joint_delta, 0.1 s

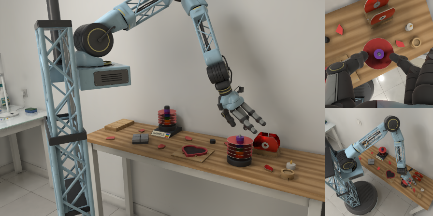R joints -7 58 -36 121 -58 -37 137, 652 -231 991, 41 -5 -91, 7 -99 8, 54, tips 0 -40 176, 30 123 159, 0 38 178, -30 123 158. Torso joints 756. Camera -196 -1181 1403, 42 87 -25, 90 -44 -3

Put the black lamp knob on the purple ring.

R455483467515443501421502t500499500i500502498m500501500r500501499
